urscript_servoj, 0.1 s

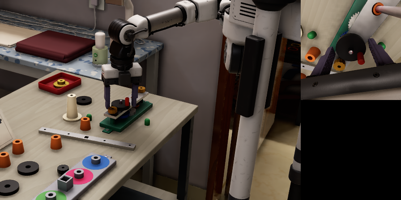R joints 50 95 -95 130 -90 82 108, 597 92 62, 1 1 -100, -47 -88 -1, 70. Torso joints 623. Base. Camera -397 1015 716, 62 -66 -43, -71 -70 4
servoj([0.8809, 1.6564, -1.6644, 2.2730, -1.5743, 1.4360, 1.8815])
rq_move(94)
set_torso([0.623])
set_base([0.000, 0.000, 0.0000])

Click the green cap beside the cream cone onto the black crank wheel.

servoj([0.8821, 1.6609, -1.6557, 2.2739, -1.5656, 1.4397, 1.8808])
